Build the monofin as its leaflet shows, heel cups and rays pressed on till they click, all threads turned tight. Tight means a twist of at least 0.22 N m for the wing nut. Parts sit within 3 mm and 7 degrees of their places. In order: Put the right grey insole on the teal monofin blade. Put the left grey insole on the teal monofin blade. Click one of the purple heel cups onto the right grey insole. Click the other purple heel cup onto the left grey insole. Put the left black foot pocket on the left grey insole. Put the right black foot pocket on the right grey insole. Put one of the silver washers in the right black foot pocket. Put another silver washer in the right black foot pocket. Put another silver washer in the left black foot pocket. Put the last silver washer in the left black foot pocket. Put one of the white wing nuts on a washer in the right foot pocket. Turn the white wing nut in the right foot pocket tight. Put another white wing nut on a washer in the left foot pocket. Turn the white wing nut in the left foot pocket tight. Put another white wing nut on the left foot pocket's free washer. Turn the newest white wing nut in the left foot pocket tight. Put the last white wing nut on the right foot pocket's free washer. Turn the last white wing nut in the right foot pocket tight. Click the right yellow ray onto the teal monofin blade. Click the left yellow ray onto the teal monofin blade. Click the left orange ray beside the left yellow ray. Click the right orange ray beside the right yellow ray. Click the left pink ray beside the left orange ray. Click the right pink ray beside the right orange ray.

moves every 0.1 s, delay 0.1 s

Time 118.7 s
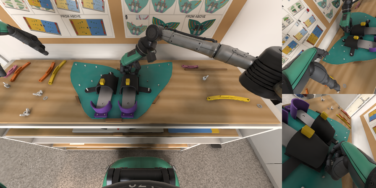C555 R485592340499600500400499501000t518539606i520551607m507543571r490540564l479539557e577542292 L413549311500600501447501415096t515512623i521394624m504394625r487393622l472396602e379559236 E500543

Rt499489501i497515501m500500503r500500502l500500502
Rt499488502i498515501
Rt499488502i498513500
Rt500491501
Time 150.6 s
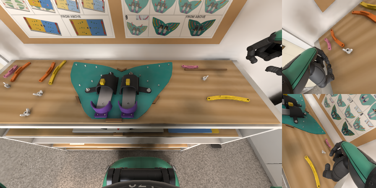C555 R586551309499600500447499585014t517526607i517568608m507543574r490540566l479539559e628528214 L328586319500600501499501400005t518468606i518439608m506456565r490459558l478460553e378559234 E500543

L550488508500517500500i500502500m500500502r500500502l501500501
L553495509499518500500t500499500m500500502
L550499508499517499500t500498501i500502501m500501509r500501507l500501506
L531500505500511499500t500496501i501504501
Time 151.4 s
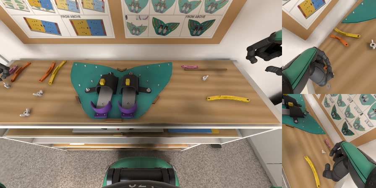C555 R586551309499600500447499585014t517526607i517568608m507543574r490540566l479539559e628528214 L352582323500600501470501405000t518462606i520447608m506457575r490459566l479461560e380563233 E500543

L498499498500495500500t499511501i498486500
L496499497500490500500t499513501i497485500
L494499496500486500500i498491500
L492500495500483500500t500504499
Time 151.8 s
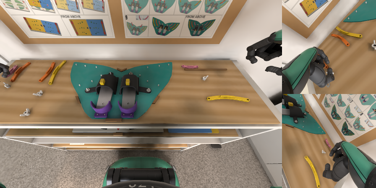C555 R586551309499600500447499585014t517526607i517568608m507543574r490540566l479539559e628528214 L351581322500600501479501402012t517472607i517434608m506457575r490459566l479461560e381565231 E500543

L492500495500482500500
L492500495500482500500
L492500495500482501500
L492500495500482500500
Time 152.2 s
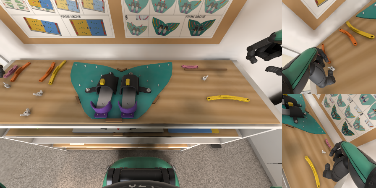C555 R586551309499600500447499585014t517526607i517568608m507543574r490540566l479539559e628528214 L348582320500600501504501400015t517474606i517432608m506457575r490459566l479461560e382568228 E500543

L492501495500482500500
L492501496500482500500
L493503496500482500500
L494504496500482500500
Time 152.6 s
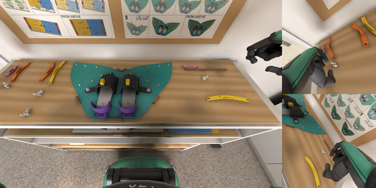C555 R586551309499600500447499585014t517526607i517568608m507543574r490540566l479539559e628528214 L345582319500600501529501404015t517474606i517432608m506457575r490459566l479461560e383570226 E500543

L494506496499483500500
L495509497499487500500
L496514497500492501500
L498514498
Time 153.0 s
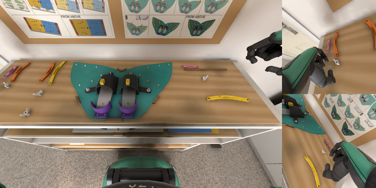C555 R586551309499600500447499585014t517526607i517568608m507543574r490540566l479539559e628528214 L342585317500600500549500413015t517474606i517432608m506457575r490459566l479461560e385572225 E500543

L499508499500499500500
hold
hold
hold
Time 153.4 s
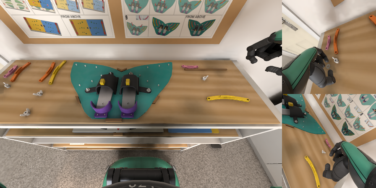C555 R586551309499600500447499585014t517526607i517568608m507543574r490540566l479539559e628528214 L342588317500600501551501414015t517474606i517432608m506457575r490459566l479461560e385573225 E500543

L492501501
L485502502
L487502501
L494500500
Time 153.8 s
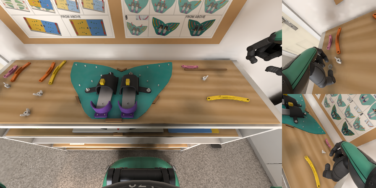C555 R586551309499600500447499585014t517526607i517568608m507543574r490540566l479539559e628528214 L338589317500600500551500414015t517474606i517432608m506457575r490459566l479461560e385572226 E500543

L499499500
hold
L500500500
L499503500
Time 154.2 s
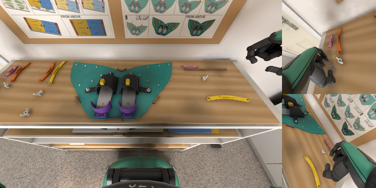C555 R586551309499600500447499585014t517526607i517568608m507543574r490540566l479539559e628528214 L337589317500600501551501414015t517474606i517432608m506457575r490459566l479461560e384572226 E500543

L499505500
L499506500
L499506500
L500506500
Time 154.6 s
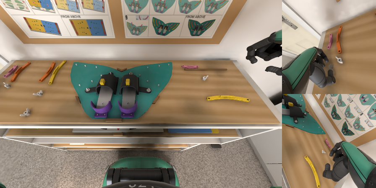C555 R586551309499600500447499585014t517526607i517568608m507543574r490540566l479539559e628528214 L337591317500600500551501414015t517474606i517432608m506457575r490459566l479461560e385572226 E500543

L500505500
L500505500
L500506500
L500505500
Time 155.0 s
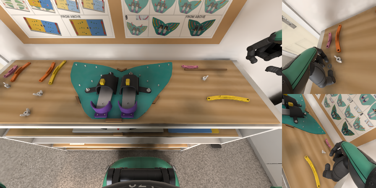C555 R586551309499600500447499585014t517526607i517568608m507543574r490540566l479539559e628528214 L337594317500600501551501414015t517474606i517432608m506457575r490459566l479461560e386573225 E500543

L500503500
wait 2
Lt500499500i500502499
Lt500495501i501505500
Lt500495500
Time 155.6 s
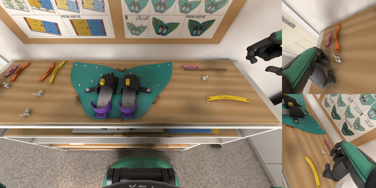C555 R586551309499600500447499585014t517526607i517568608m507543574r490540566l479539559e628528214 L337594317500600501551501414013t517473606i517434608m506457575r490459566l479461560e386574225 E500543

Li500505500
Li500505500
Lt500499500i500505500
Lt500498500i500505500
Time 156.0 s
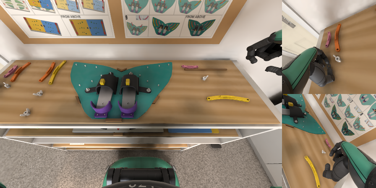C555 R586551309499600500447499585014t517526607i517568608m507543574r490540566l479539559e628528214 L337594318500600501551501414006t517469606i518439608m506457575r490459566l479461560e386574225 E500543

Lt500497500i501505500
Li500503500
Lt500499499i500502498m500500499l500500499
Lt501497498i501504497m500500497r500500497l500500497
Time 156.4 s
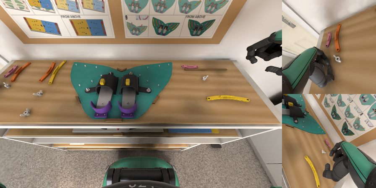C555 R586551309499600500447499585014t517526607i517568608m507543574r490540566l479539559e628528214 L337594318500600501551501414004t517468607i518441609m506457574r490459566l479461560e386573225 E500543

L500501500l501500497
L500501500t501496498i501506498m500500497r500500497
Lt500496498m500500497r500500497l501499498
Lm500500497l500500498
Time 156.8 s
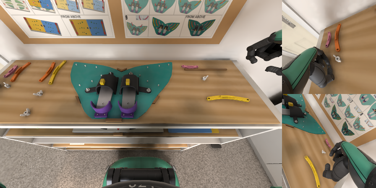C555 R586551309499600500447499585014t517526607i517568608m507543574r490540566l479539559e628528214 L337594318500600501551501414004t518468607i518441608m507457571r490459562l479461556e386574225 E500543

L500502500m500500497r500500497l500500498
Lm500500497r500500497l500500498
hold
Lm500500497r500499498l500499498
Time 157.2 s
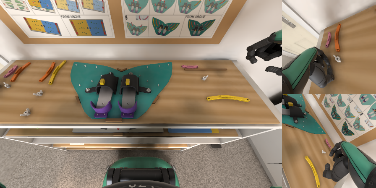C555 R586551309499600500447499585014t517526607i517568608m507543574r490540566l479539559e628528214 L337594318500600501551501414004t518468607i518441609m507457566r490459558l479460553e386574225 E500543

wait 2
Lm500499499r499499499l500499499e497497497
Le491487490
Le486478485
Le484473484
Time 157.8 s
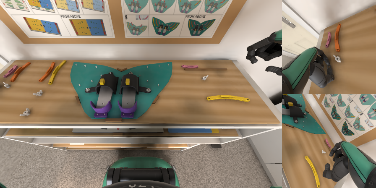C555 R586551309498600500447499585014t517526607i517568608m507543574r490540566l479539559e628528214 L337594318499600501551501414005t518468607i518441609m507456564r490458557l478459552e382569222 E500543

Le485472485
Le486472488
Le488472490
Le489471492
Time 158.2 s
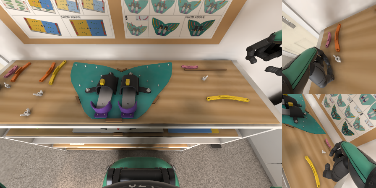C555 R586551309498600500447499585014t517526607i517568608m507543574r490540566l479539559e628528214 L337594318499600501551501414005t518468607i518441609m507456564r490458557l478459552e377558217 E500543

Le492475494
hold
hold
hold
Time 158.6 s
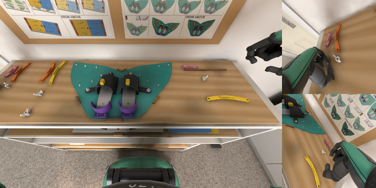C555 R586552309498600500447499585014t517526607i517568608m507543574r490540566l479539559e628528214 L337594318500600501551501414005t518468607i518441609m507456564r490458557l478459552e375552216 E500543

hold
L500496500
L501489500
L507478502500502500500
L515471503500504500500
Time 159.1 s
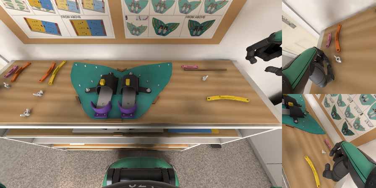C555 R586552309499600500447499585014t517526607i517568608m507543574r490540566l479539559e628528214 L337592317500600500551500414005t518468607i518441609m507456564r490458557l478459552e375551216 E500543

L526473505500510500500
L536481507500516500500
L543491508499519500500e499497500
L545496509500520500500e499497500
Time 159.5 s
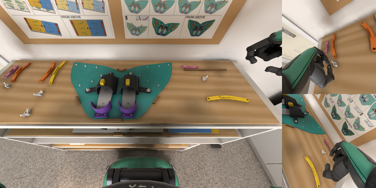C555 R586552309499600500447499585014t517526607i517568608m507543574r490540566l479539559e628528214 L349583320499600501536501407005t518468607i518441609m507456564r490458557l478459552e375551216 E500543

L545499509500520500500e499497501
L545500509500519500500e499497504
L545500509500519499500e498494506
L545500508500520499500e497491507
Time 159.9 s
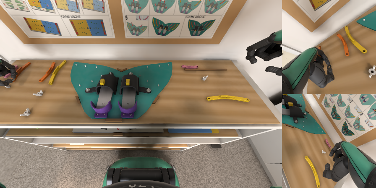C555 R586552309499600500447499585014t517526607i517568608m507543574r490540566l479539559e628528214 L367582324498600500509501400005t518468607i518441609m507456564r490458557l478459552e374549217 E500543

L545500508500520499500
L545500508500519500500
L545499509500519499500
L546500509500520499500
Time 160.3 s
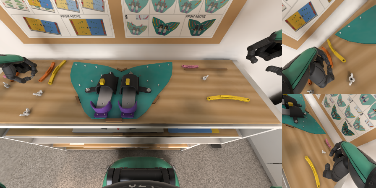C555 R586551309499600500447499585014t517526607i517568608m507543574r490540566l479539559e628528213 L386582327498600501481500402005t518468607i518441609m507456564r490458557l478459552e373543221 E500543

L545499509500520499500
L545500509500519500500
L545499509500519499500
L545500509501519499500
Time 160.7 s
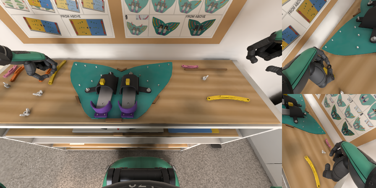C555 R586551309499600500447499585014t517526607i517568608m507543574r490540566l479539559e628528214 L405582331498600500455499411004t518468607i518441609m507456564r490458557l478459552e372529230 E500543

L545500509501519499500
L545500509500519499500
L545499510500519499500
L545499510500520499500
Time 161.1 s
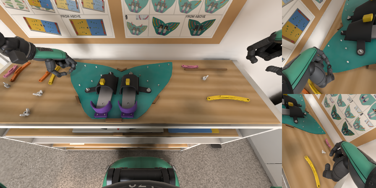C555 R586551309499600500447499585014t517526607i517568608m507543574r490540566l479539559e628528214 L423582334499600500433499426005t518468607i518441609m507456564r490458557l478459552e377514244 E500543

L546500509501520499500
L546500509501519499500
L545500509501519500500
L545500510500519500500
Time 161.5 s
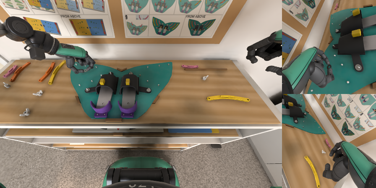C555 R586551309499600500447499585014t517526607i517568608m507543574r490540566l479539559e628528214 L441582338499600501415499447004t518468607i518441609m507456564r490458557l478459552e385509258 E500543

L543502509500518499500
L539504508500516499500
L530508505501512499500
L521510504501508499500
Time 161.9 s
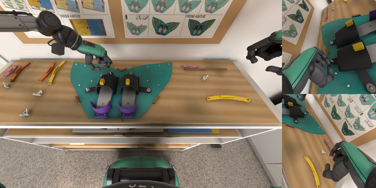C555 R586551309499600500447499585014t517526607i517568608m507543574r490540566l479539559e628528213 L458583342499600501405499470004t518468607i518441609m507456564r490458557l478459552e393510270 E500543

L510508502
L503503501500501500500
hold
hold
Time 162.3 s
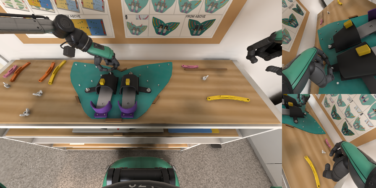C555 R586551309499600500447499585014t517526607i517568608m507543574r490540566l479539559e628528214 L462586343499600501403500474004t518468607i518441609m507456564r490458557l478459552e395511273 E500543

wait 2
L500500499
L500502498501499499500
L500503498
L499505499
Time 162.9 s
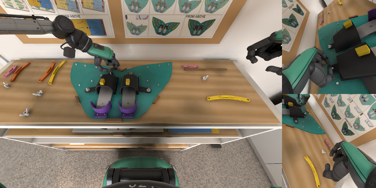C555 R586551309499600500447499585014t517526607i517568608m507543574r490540566l479539559e628528214 L462586342500600502404501473005t518468607i518441609m507456564r490458557l478459552e394512272 E500543

L500506500
L500506500
L500506500
L500506500
